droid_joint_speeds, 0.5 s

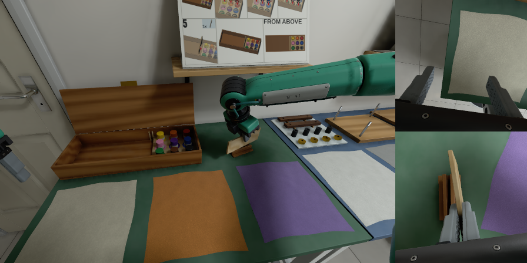R joints 125 42 -122 114 -88 91 -46, 551 -280 103, 16 -40 -90, -94 -35 -1, 5. L joints 130 70 -107 120 112 -101 47, 440 353 180, 0 -1 -100, -6 -100 1, 76. Torso joints 455. Base. Head -12 36. Camera 139 -18 462, 79 -17 -59, -21 -98 0

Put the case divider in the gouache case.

[-0.01, -0.04, 0.12, 0.11, -0.10, -0.12, -0.43, 1.00, 0.00, 0.00, 0.00, 0.00, 0.00, 0.00, 0.00, 0.31, 0.000, 0.000, 0.000, 0.000, 0.00, 0.00]
